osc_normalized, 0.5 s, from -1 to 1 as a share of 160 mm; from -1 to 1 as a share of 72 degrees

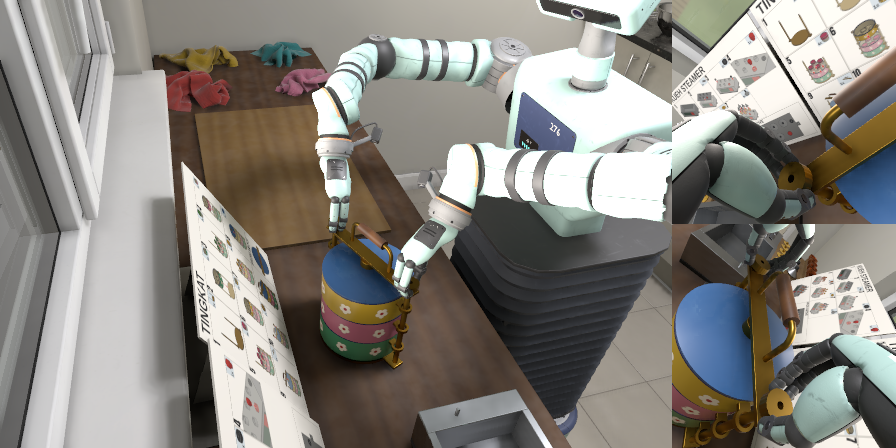R 548 71 212, 0 1 -100, 26 97 1, 21, tips 10 22 104, 18 53 105, 3 56 105. L 478 247 211, 0 1 -100, -84 -54 0, 21, tips 14 -21 105, 18 -55 106, 3 -54 105. Base. Camera 777 778 796, -24 -75 -62, -96 26 5

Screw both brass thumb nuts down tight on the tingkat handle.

[0.015, -0.007, 0.000, -0.006, -0.001, 0.007, 0.39, -0.032, -0.100, 0.020, 0.003, 0.057, 0.015, -0.003, 0.039, 0.010, 0.004, -0.005, 0.000, -0.010, 0.003, 0.004, 0.39, 0.012, 0.098, 0.019, 0.001, -0.076, 0.017, -0.001, -0.027, 0.006, 0.000, 0.000, 0.000]
